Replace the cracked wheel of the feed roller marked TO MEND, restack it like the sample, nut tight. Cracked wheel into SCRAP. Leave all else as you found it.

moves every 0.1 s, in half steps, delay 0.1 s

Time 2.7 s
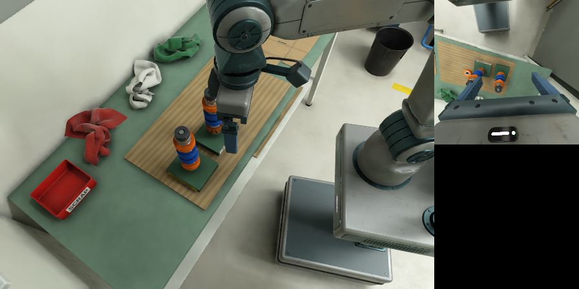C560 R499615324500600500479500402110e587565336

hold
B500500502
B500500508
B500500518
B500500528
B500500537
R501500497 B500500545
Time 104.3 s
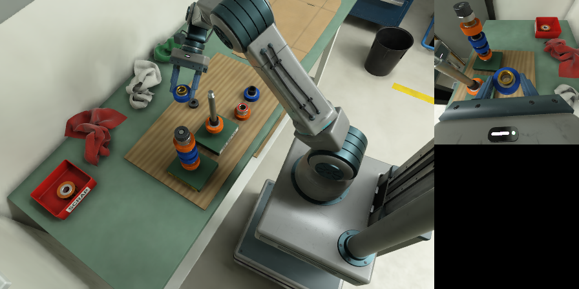C560 R460672393470564430408500539056e507586363

R538396482
R548402480
R563420473
R574446464
R574478463
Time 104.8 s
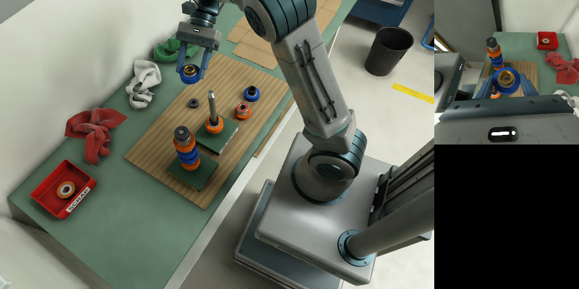C560 R472649387470564430408500539056e524573353

R558510462499498498500
R535528466
R514532474
R503522484
hold
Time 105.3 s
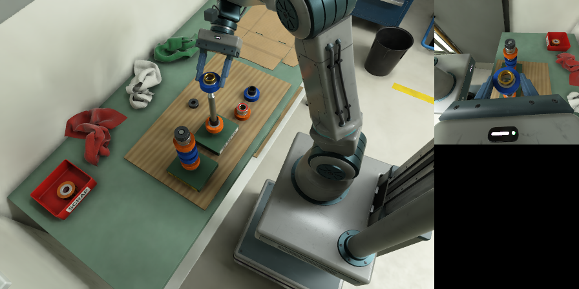C560 R483651379471564429408501538056e530570350

hold
hold
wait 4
R499510498
R499522498
R500532500
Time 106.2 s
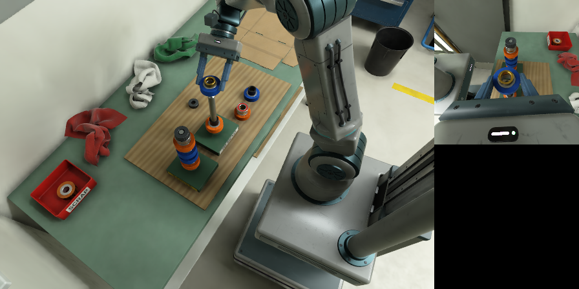C560 R483654378471564429408500538056e529570350

R500538500
R500540500
R500542500
R500544500e471516513
R500548500
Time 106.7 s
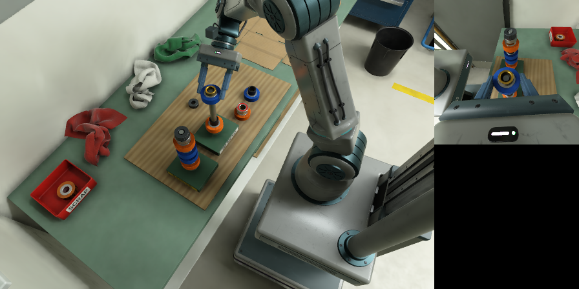C560 R483663378471564429408501538056e524573353

R500562500
R500572500
R501578502
R500574500501500502500
R500558500
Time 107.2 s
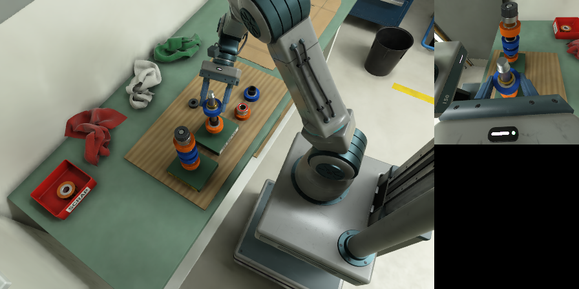C560 R483679378471564429408501538056e515579358

R501540502
R500524500
R500516500
R500508500
hold
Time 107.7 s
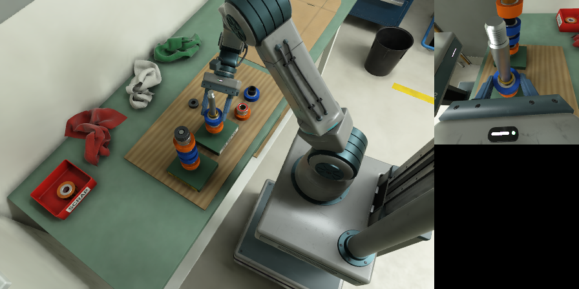C560 R483689378471564429407500538056e510584363

hold
R500500500500500500521
hold
hold
hold
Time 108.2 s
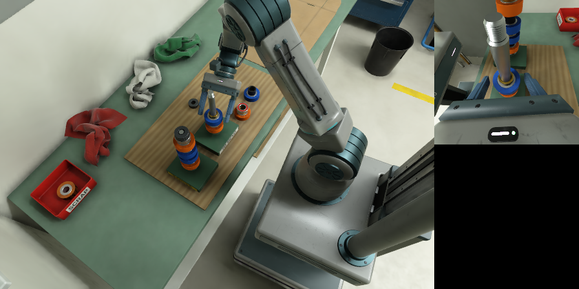C560 R483689378471564429407500538077e510584363

R501498502
R504494511
R511490526
R523480551
R534474575e505512532
R549486589e503524548
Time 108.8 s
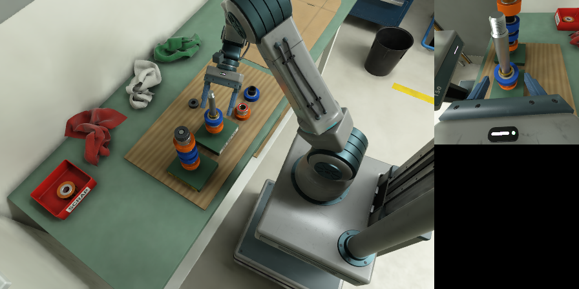C560 R487686387471564429407500538077e511585367

R560508589
R569526585
R572538582
R576544579500502500500
R575544577
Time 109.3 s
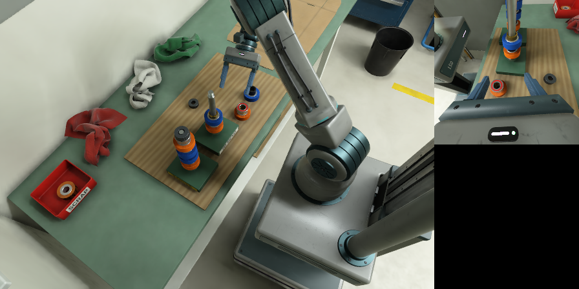C560 R502691407471564429407500538077e512593380

R572542574
R563538567e518554562
R547528549e514542544
R531518531
R514508514
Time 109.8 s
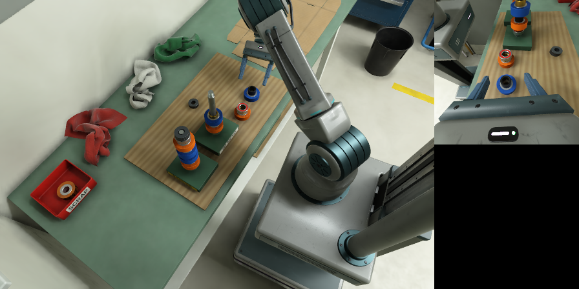C560 R518700423471564429408500538077e518607398

hold
hold
hold
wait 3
R499508496
R497518492
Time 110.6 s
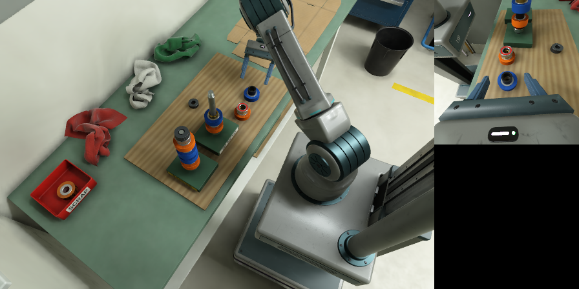C560 R518700424471564429408500538077e518608398

R495534487
R492544484
R492550484
R492546484
R496536489
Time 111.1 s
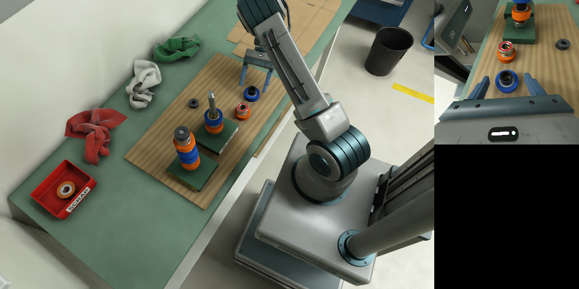C560 R517710420471564429408500538077e516612400

R497524492
R499512498
hold
hold
R500498500500500500460
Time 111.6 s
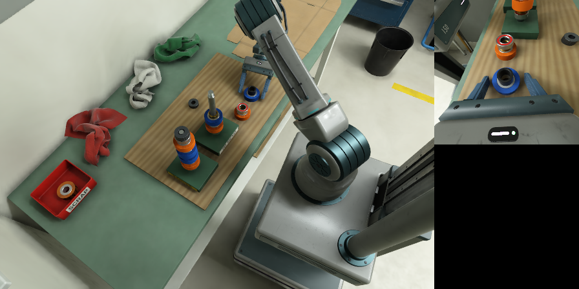C560 R516714419471564429408500538077e515614401

R500500500500500500460
R500500500500500500460
R500500500500500500490
R500498500500500500490
R500488500501500502490
R500472500
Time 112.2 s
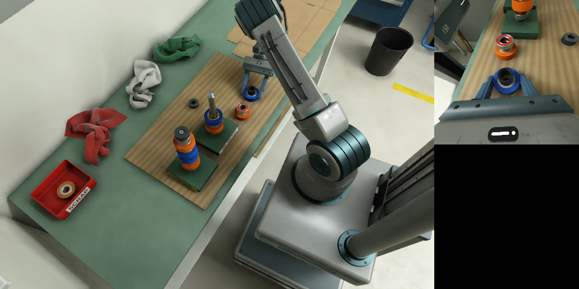C560 R516714419471564429408500538056e515613401

R499444496500500500500e500464477
R497418491e500450464
R488400483
R480396475
R471396466
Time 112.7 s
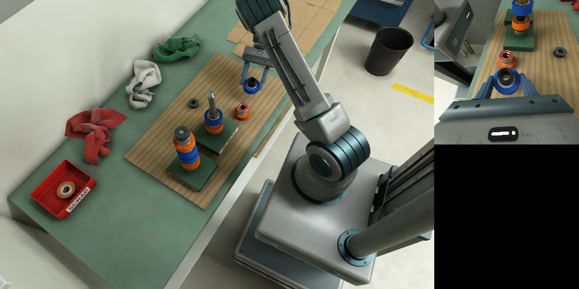C560 R515696417470565430408500539056e517600391

R466398459
R465400455
R462402454
R459406451e516444426
R455412446
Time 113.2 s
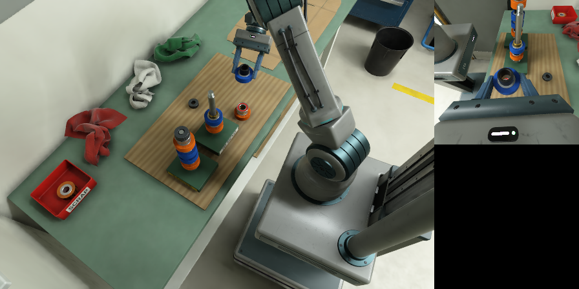C560 R506671407470564430408500539056e521583372

R448418440
R444426435
R440436428
R437450427500498500500
R442470429
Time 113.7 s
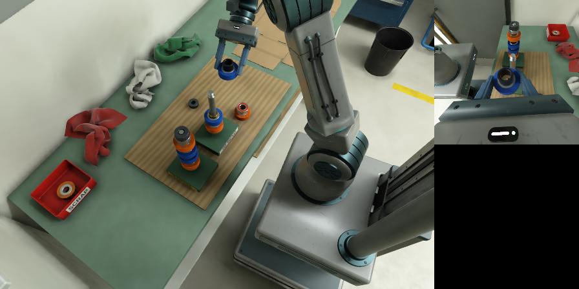C560 R492652390470564430408500539056e528572354

R451492437
R466510453
R481518471
R493514488
hold
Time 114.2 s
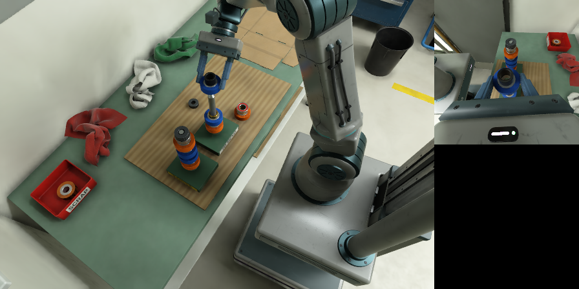C560 R482652378471564429408500538056e529570349

hold
hold
hold
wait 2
R498510501
R498522501
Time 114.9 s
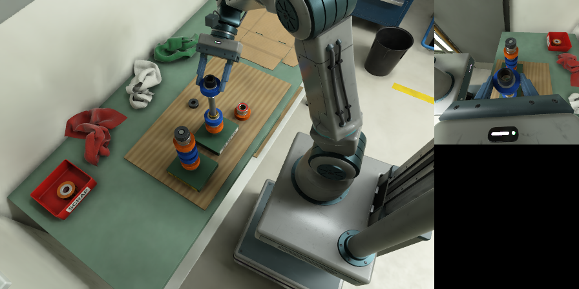C560 R483653378470564429408499538056e529570349

R498534501
R501540502
R502544499
R500544500
R500544500e470518511
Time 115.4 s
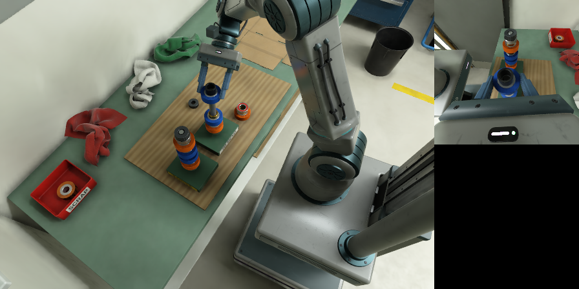C560 R483663378471564429408500538056e524573353

R500546500
R500554500
R501562502
R501556502
R500542500
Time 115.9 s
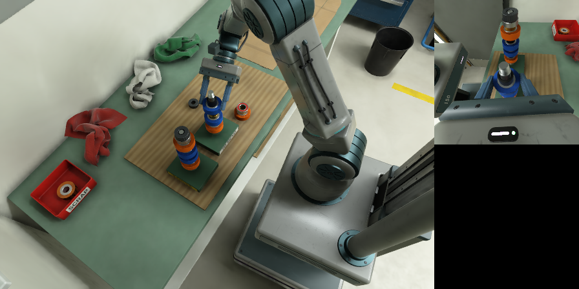C560 R483677378471564429407500538056e516578357

R500526500500502500500
R500518500
R500510500
hold
hold
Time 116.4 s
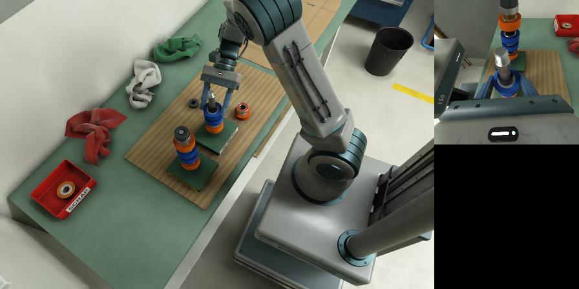C560 R483681378470564429408500539056e514580359

R500500500500500500521
hold
hold
R500500500
R502498506
R505494513
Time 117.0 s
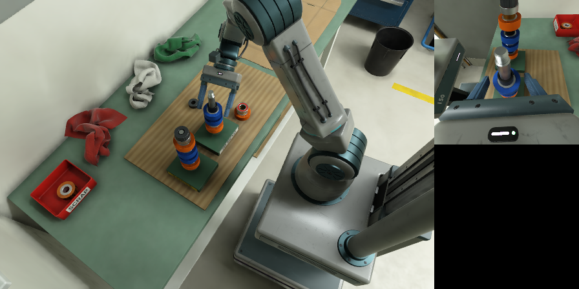C560 R483681378470564429408500539077e514580359

R513488529
R520480550
R530480564
R535488566
R542510557
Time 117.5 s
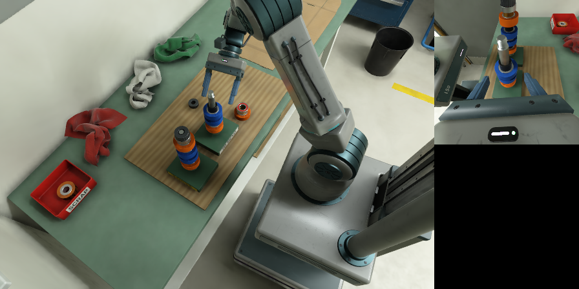C560 R488678390470564429408500539077e515582365

R549538546
R555562535
R560572531e484546557
R560570529
R553566528
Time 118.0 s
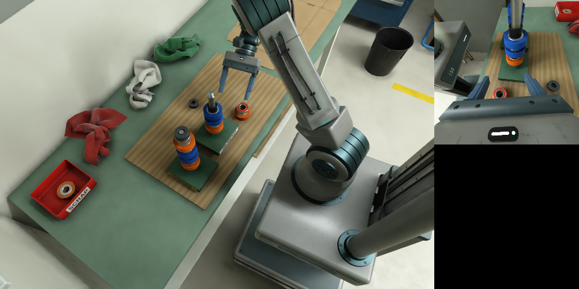C560 R502691400470564429408500538077e512592378

R542552521
R529536515
R515518507
hold
R502502499
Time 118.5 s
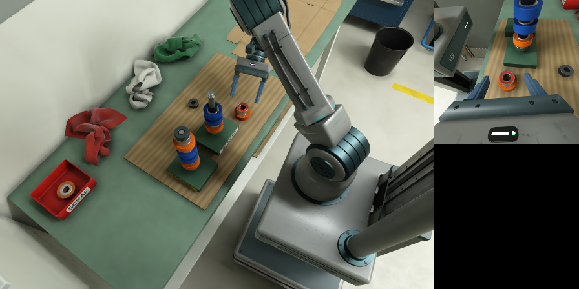C560 R509700403471564429408500538077e512598385

hold
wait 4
R497508497
R495518493
R493536488
R493546486
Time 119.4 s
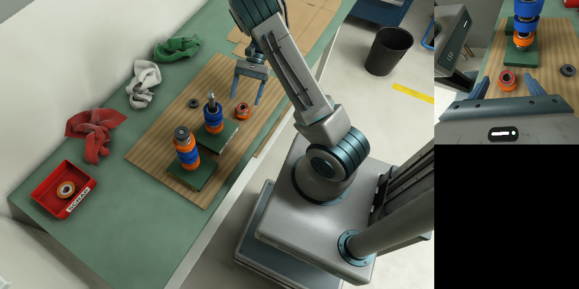C560 R508703402471564429408500538077e511599386

R492552484
R493548486
R496536489
R498524494
hold
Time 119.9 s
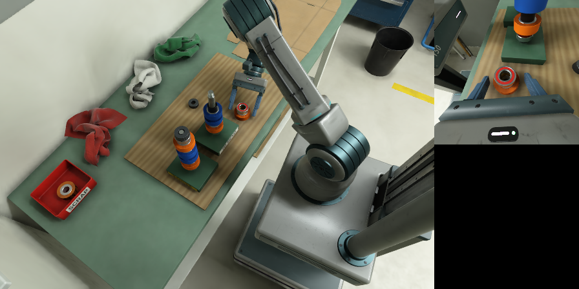C560 R507714399471564429408500538077e508605389

R499504498
R500500500
hold
hold
R500500500500500500460
R500500500500500500460
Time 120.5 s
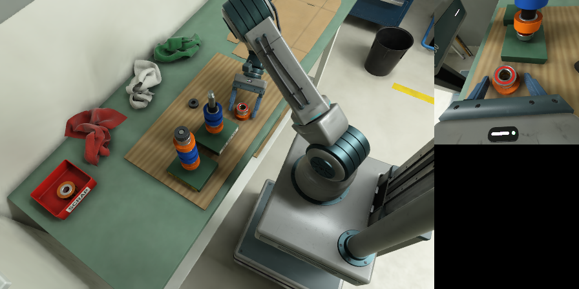C560 R507714399471564429408500538063e508605389

R500500500500500500460
R500500500500500500490
R500492500500500500490
R500480500500500500490e498490490
R500456500e505472479
R497428499e514454467
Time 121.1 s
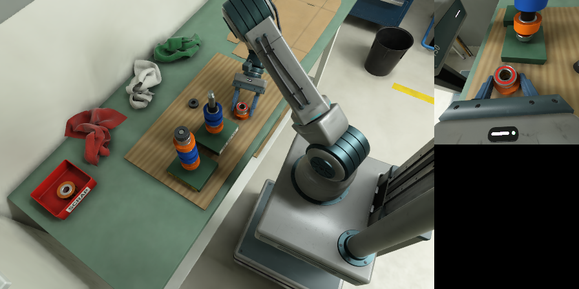C560 R507712399471564429408500538056e508603387

R489404500e522438454
R480392499e523436447
R470390498e524440444
R463390498e524444444
R459392498
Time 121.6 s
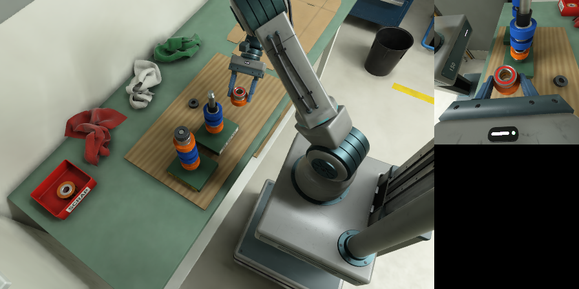C560 R502687399471565430408500538056e514588374

R457392494
R457394488
R458396477
R456404461
R458414443
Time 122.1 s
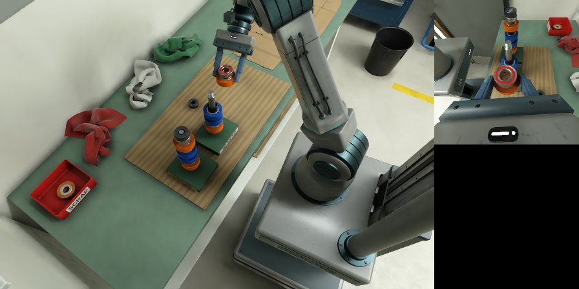C560 R491661395471565430408500539056e522576360

R465438432
R470468430
R477496442
R484512461
R492516479
